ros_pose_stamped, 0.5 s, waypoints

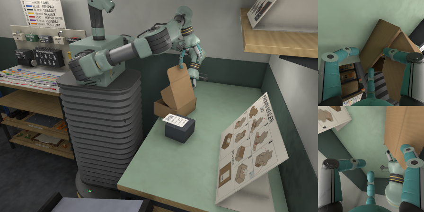R 532 73 314, 36 0 -93, -46 87 -18, 68, tips 0 -22 133, 71 41 147, -19 11 133. L 486 178 87, -21 -42 -88, 58 -78 23, 65, tips 0 40 142, 35 -20 142, -35 -20 143. Base. Camera 571 -1003 645, -19 85 -49, 98 22 1
right_pose: {position: {x: 0.5321, y: 0.0727, z: 0.3139}, orientation: {x: -0.253, y: 0.950, z: -0.047, w: 0.176}}
right_gripper: {position: 0.0676}
right_thumb: {thumb_x: 0.0000, thumb_y: -0.0220, thumb_z: 0.1326}
right_index: {index_x: 0.0706, index_y: 0.0410, index_z: 0.1466}
right_middle: {middle_x: -0.0190, middle_y: 0.0108, middle_z: 0.1329}
left_pose: {position: {x: 0.4856, y: 0.1779, z: 0.0873}, orientation: {x: 0.929, y: 0.279, z: -0.167, w: 0.175}}
left_gripper: {position: 0.0647}
left_thumb: {thumb_x: 0.0000, thumb_y: 0.0400, thumb_z: 0.1422}
left_index: {index_x: 0.0351, index_y: -0.0201, index_z: 0.1424}
left_middle: {middle_x: -0.0352, middle_y: -0.0202, middle_z: 0.1426}
base: {forward: 0.0000, left: 0.0000, turn_left: 0.000}

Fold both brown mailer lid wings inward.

right_pose: {position: {x: 0.5132, y: 0.0787, z: 0.3148}, orientation: {x: -0.253, y: 0.950, z: -0.048, w: 0.176}}
right_gripper: {position: 0.0680}
right_thumb: {thumb_x: 0.0000, thumb_y: -0.0226, thumb_z: 0.1323}
right_index: {index_x: 0.0707, index_y: 0.0409, index_z: 0.1465}
right_middle: {middle_x: -0.0189, middle_y: 0.0107, middle_z: 0.1330}
left_pose: {position: {x: 0.4844, y: 0.1760, z: 0.0786}, orientation: {x: 0.930, y: 0.278, z: -0.167, w: 0.175}}
left_gripper: {position: 0.0644}
left_thumb: {thumb_x: 0.0000, thumb_y: 0.0406, thumb_z: 0.1420}
left_index: {index_x: 0.0350, index_y: -0.0201, index_z: 0.1425}
left_middle: {middle_x: -0.0346, middle_y: -0.0201, middle_z: 0.1425}
base: {forward: -0.0001, left: 0.0000, turn_left: 0.000}
